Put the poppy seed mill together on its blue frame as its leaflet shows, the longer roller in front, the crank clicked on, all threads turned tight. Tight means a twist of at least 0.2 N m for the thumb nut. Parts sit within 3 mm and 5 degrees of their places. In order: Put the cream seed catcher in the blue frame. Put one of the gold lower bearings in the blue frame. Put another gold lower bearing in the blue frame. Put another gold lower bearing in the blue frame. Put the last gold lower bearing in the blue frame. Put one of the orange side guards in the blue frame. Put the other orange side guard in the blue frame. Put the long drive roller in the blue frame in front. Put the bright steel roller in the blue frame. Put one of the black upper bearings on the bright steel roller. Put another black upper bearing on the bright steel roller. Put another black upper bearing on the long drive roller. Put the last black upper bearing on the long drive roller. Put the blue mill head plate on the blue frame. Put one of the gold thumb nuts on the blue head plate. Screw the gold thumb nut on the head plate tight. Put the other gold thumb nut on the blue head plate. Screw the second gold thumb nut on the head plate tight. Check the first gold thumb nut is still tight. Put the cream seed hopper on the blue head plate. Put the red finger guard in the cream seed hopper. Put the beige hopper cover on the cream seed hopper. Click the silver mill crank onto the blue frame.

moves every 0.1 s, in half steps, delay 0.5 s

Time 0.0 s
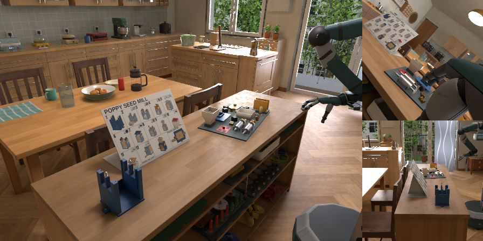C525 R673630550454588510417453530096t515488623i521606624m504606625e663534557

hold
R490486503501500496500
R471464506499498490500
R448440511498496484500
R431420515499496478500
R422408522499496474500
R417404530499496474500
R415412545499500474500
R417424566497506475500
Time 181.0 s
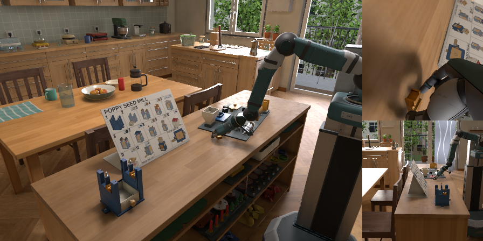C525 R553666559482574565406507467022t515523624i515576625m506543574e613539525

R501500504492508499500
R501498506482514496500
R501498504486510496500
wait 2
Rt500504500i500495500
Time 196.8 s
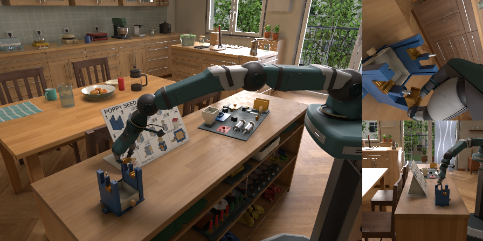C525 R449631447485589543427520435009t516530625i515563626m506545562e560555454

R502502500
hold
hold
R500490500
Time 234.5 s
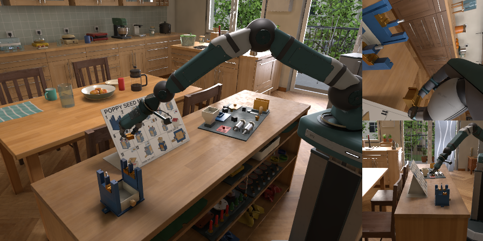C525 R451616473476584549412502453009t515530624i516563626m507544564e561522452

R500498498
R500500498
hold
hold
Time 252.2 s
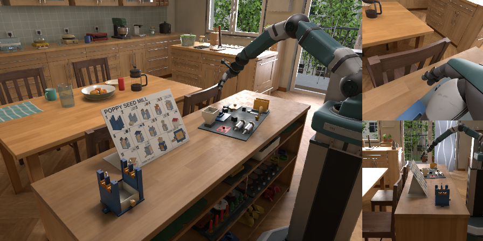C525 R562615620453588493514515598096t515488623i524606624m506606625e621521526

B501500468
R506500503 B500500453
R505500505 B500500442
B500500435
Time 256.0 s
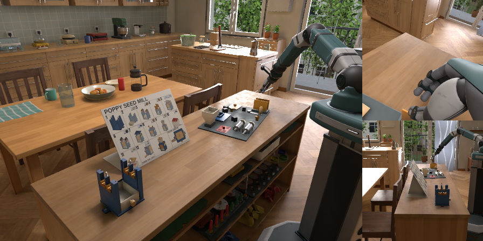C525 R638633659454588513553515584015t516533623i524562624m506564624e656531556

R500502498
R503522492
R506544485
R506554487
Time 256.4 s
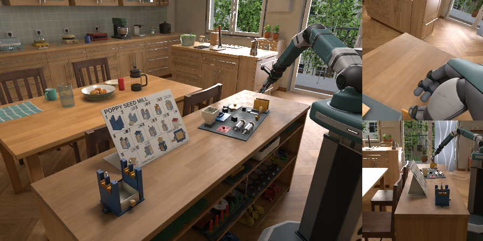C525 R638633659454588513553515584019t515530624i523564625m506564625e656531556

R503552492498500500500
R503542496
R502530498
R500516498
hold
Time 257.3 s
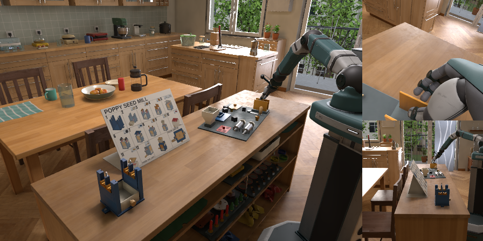C525 R639648656454588512553516583020t515529624i524564626m506564625e656539559

hold
R502498500
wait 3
Rt500505500i500494500m500495500
hold
Rt500505500i500494500m500495500
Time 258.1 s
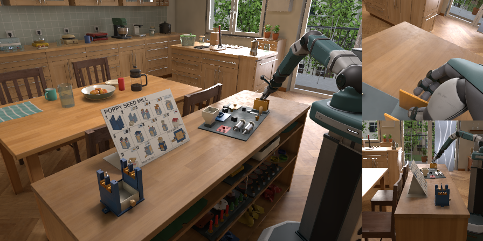C525 R640648656454588512553516583020t515529624i524564626m506564625e656539559

Rt500504500i500494500m500495500
Rt500504500i500494500m500495500
Rt500504500i500494500m500495500
Rt500504500i499495499m500495500
Rt500501500i499498499m500499500
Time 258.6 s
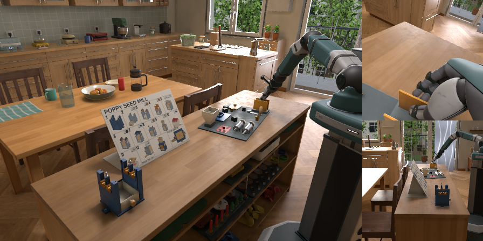C525 R640648656454588512553516583012t515533624i524559626m506560625e656539559

Rt501506497i499497498m500498498
Rt501512495i499495498m500496497
Rt502515494i498493497m499494496
hold
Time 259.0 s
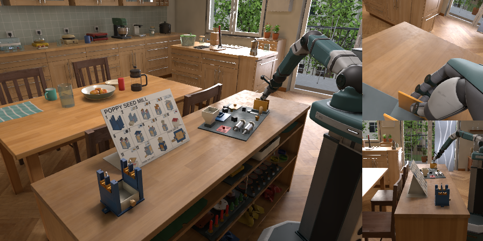C525 R640648656454588512553516583002t515537625i524553626m506554626e656539559

R500484500
R500458500
R500428498
R500400498
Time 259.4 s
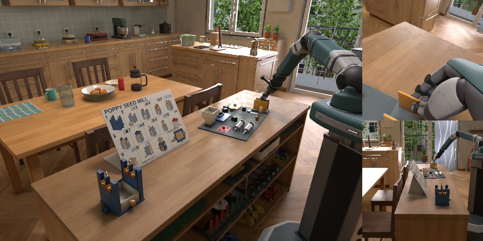C525 R640648656454588512553516583000t515539624i524552625m506554625e656539559

R496380497
R491370493500498500500t501512496
R469380476500494500500
R440402452502490500500
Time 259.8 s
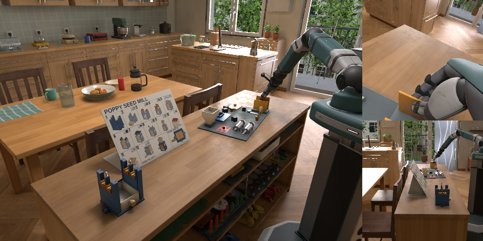C525 R640642656454588512553516583000t515539623i523552625m505553624e656536558

R418432433504484501500
R401462421504480501500
R394482414502478500500
R392494413502478500500
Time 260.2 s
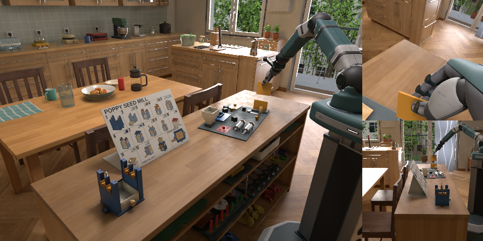C525 R638616655454588513552515584000t515539623i523552625m505553624e656520550

R392500413504476501500
R389502411504476501500
R389502409502476502500
R389502411502474502500
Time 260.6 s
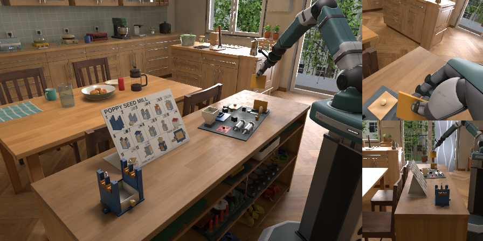C525 R620603640453588510542512590000t515539623i523552625m505553624e651505538

R389500411504474501500
R389500409504474503500
R389500409504474503500
R389502409504472503500
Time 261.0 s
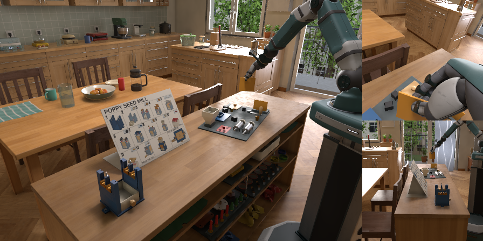C525 R598603621451587504525510596000t515539623i523552625m505553624e644498528

R389502411504472503500
R389500411504474503500
R389500409501474504500
R389502407501474504500
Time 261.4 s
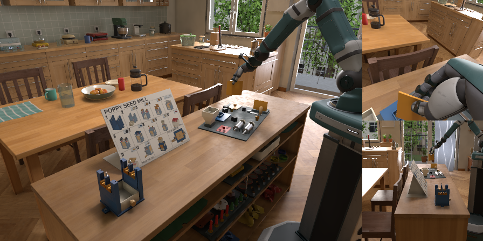C525 R575602602450587497506507600000t515539623i523552625m505553624e637496521

R393502411503474504500
R400500416503476504500
R417500429502480502500
R436500447502486502500
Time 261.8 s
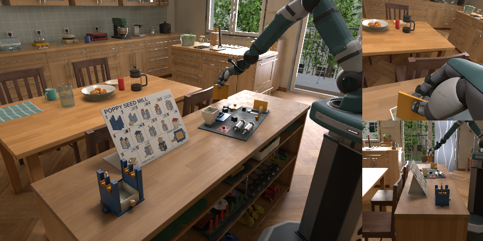C525 R552602583451586490486504599000t515539623i523552625m505553624e629495515

R460500467502492502500
R482500484500496502500
hold
hold
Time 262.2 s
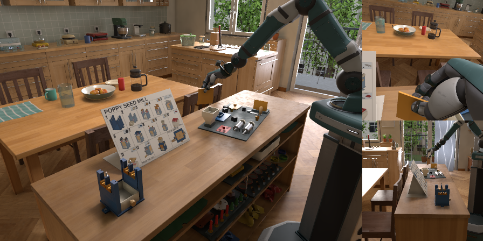C525 R530603565451586483468501595000t515539623i523552625m505553624e620498510

hold
hold
hold
B500500508
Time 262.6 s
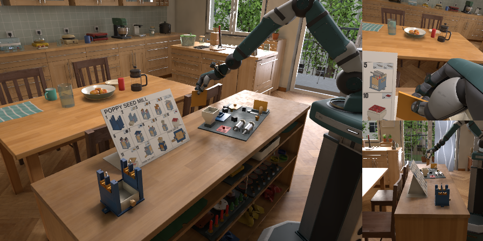C525 R524603559451585481463500593000t515539623i523552625m505553624e616499508

B500500522
R498500498 B500500537
B500500550
R500500498 B500500561
B500500568
B500500571
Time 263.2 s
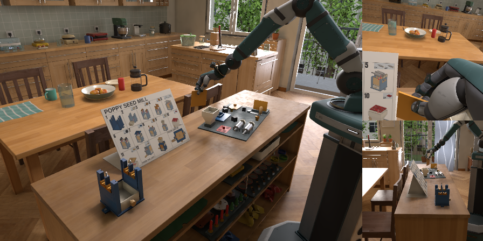C525 R523603558451585480462500593000t515539623i523552625m505553624e616499507

B500500570
B500500565
Rt500512496i499493498 B500500557
B500500546
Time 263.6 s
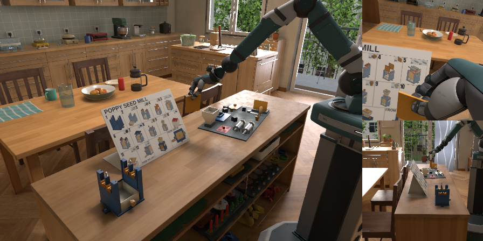C525 R513603534455585473449500586000t515539623i523552625m505553624e613499498

B500500533
B500500518
R500500502 B502500505
B510500499
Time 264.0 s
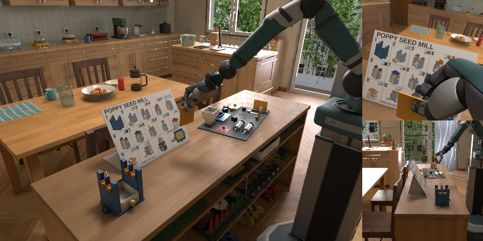C525 R506603499461585464432500574000t515539623i523552625m505553624e611499485

B520500498
B531500499
B540500499
B549500498
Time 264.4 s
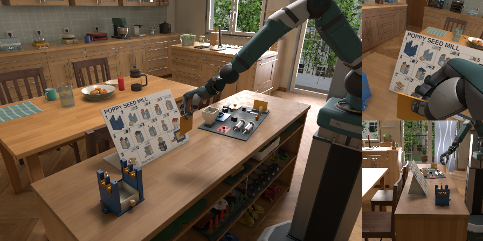C525 R506603481465585461425500566000t514539624i524551626m505553624e611499478

B555500498
B561500499
B564500499
B566500498
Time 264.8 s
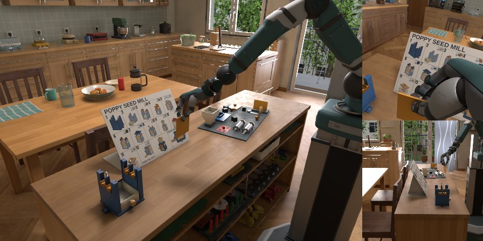C525 R501603475465585461425500566000t514539624i524551626m505553624e606499472

B566500498
B565500499
B561500499
B556500499
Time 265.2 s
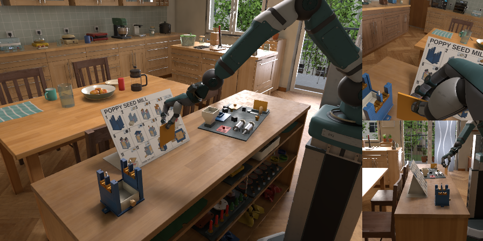C525 R485603458465585461425500566000t514539624i524551626m505553624e591499454

R502498502 B549500499
B541500499
B532500499
B522500499
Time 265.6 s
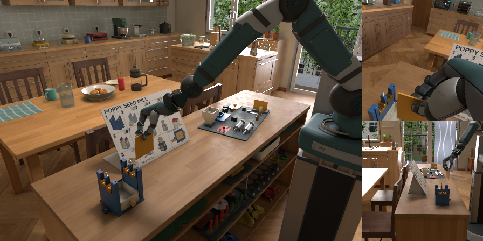C525 R466603436465585461425500567000t514539624i524551626m505553624e572499432

B511500500
hold
hold
hold
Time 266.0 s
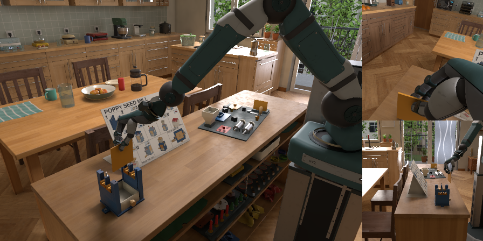C525 R451603420465585461426500567000t514539624i524551626m505553624e557499416

hold
R514504516500504502500
R530508536498510502500
R535518543498512502500
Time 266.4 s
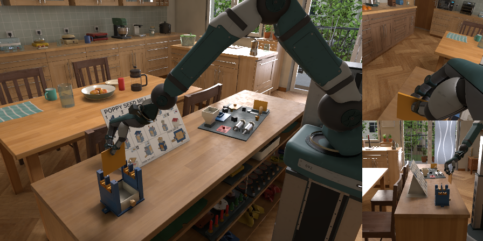C525 R448603416465585461426500567000t514539624i524551626m505553624e553499411

R531532540498510502500
R519538525
R507536509500502500500
R500522502t501512496i498493497m500495498
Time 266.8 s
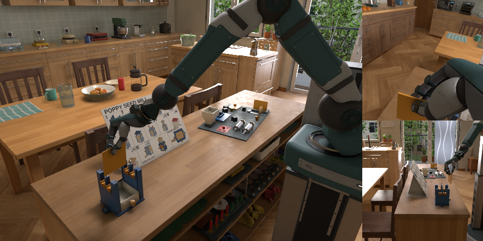C525 R449603417464585461426499568000t514539624i524551626m505553624e554499412

hold
hold
hold
R500486500
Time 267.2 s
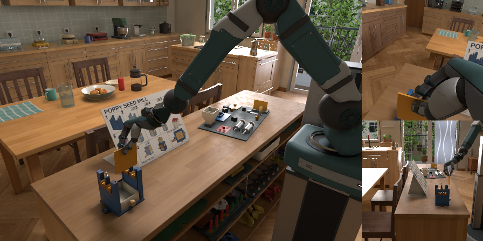C525 R455609425460584463431500573000t514539624i524551626m505553624e554500415

R500474500
R502470500
R502474500
R500486500
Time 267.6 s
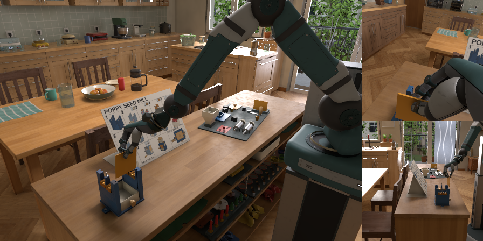C525 R455612425460584463432500573000t514539624i524551625m506554625e552501415

hold
hold
hold
hold
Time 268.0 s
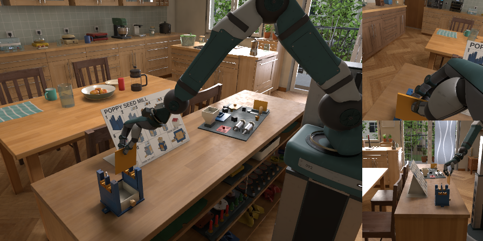C525 R455607425460584463432500573000t514539624i524551625m506554625e555499415

R498500498
Rt502512495m500494497
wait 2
B504500500
B514500500
